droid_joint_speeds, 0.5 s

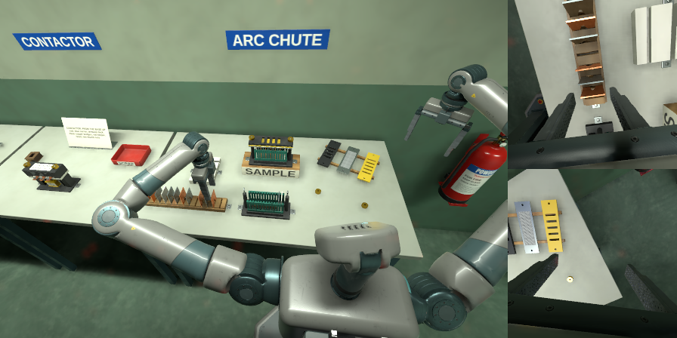R joints 135 43 -112 78 -61 106 -111, 602 -360 278, 0 0 -100, -58 -81 0, 128. L joints -30 105 48 116 110 -99 -53, 441 469 112, 0 0 -100, 100 -1 0, 66. Torso joints 566. Base. Camera -168 156 923, 67 13 -73, 13 -99 -6

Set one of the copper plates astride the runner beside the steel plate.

[0.00, 0.00, 0.00, 0.00, 0.00, 0.00, 0.00, 0.00, -0.05, -0.04, -0.05, 0.06, -0.07, 0.08, 0.01, 0.48, 0.000, 0.000, 0.000, 0.000]
